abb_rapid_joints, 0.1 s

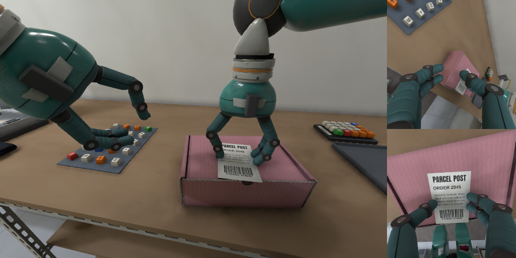R joints 84 44 -79 99 -96 81 -9, 440 -91 89, 1 -1 -100, -15 -99 1, 55, tips 0 -36 145, 12 36 146, -12 36 147. L joints 85 72 -87 137 43 -49 -128, 418 103 168, 53 -40 -75, 42 -64 64, 30, tips 0 24 146, 12 -23 146, -12 -23 147. Torso joints 489. Base. Head 0 28. Camera 199 0 275, 88 0 -47, 0 -100 0
T_ROB_R: MoveAbsJ [83.6,43.6,-78.8,98.5,-95.5,81.4,-9.2], vmax, fine, tool0;
T_ROB_R: g_MoveTo 54.7;
T_ROB_R: Set_thumb [0.0,-35.6,145.1];
T_ROB_R: Set_index [11.5,36.2,146.5];
T_ROB_R: Set_middle [-11.5,36.2,146.8];
T_ROB_L: MoveAbsJ [84.8,71.9,-87.3,137.5,42.7,-49.5,-127.8], vmax, fine, tool0;
T_ROB_L: g_MoveTo 30.0;
T_ROB_L: Set_thumb [0.0,24.1,145.6];
T_ROB_L: Set_index [11.5,-22.8,146.3];
T_ROB_L: Set_middle [-11.5,-23.2,147.0];
Set_torso [488.7];
Set_base [0.0,0.0,0.0];
Set_head [0.1,28.0];

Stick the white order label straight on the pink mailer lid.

T_ROB_R: MoveAbsJ [83.4,43.7,-78.6,97.8,-95.0,81.0,-11.1], vmax, fine, tool0;
T_ROB_R: g_MoveTo 38.7;
T_ROB_R: Set_thumb [0.0,-33.0,144.3];
T_ROB_R: Set_index [11.5,31.7,145.7];
T_ROB_R: Set_middle [-11.5,31.3,145.9];
T_ROB_L: MoveAbsJ [84.9,71.9,-87.3,137.4,42.8,-49.5,-127.9], vmax, fine, tool0;
T_ROB_L: g_MoveTo 30.2;
T_ROB_L: Set_thumb [0.0,24.2,145.6];
T_ROB_L: Set_index [11.5,-22.9,146.3];
T_ROB_L: Set_middle [-11.5,-23.6,146.9];
Set_base [0.0,-0.1,0.0];
